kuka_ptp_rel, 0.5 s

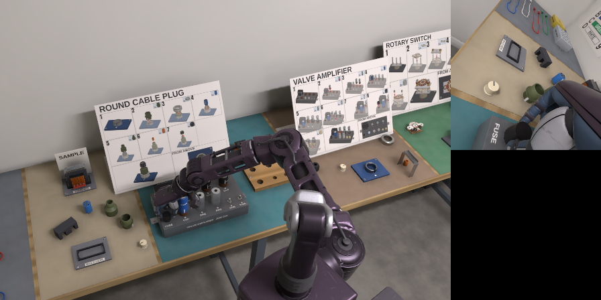R joints 98 27 -122 86 99 -26 0, 560 -20 70, 1 -1 -100, 57 82 -1, 11, tips 14 22 105, 13 55 106, 5 38 58, -8 35 52, -18 34 47. Torso joints 681. Base. Camera -204 381 1162, 56 -45 -69, -60 -80 4

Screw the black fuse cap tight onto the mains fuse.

PTP_REL {A1 -0.07, A2 -0.03, A3 0.05, A4 -0.12, A5 0.10, A6 -0.04, A7 -0.14}
GRIP(14.0)
SET_thumb({thumb_x -14.9, thumb_y -7.2, thumb_z 1.2})
SET_index({index_x 11.3, index_y 7.1, index_z 1.2})
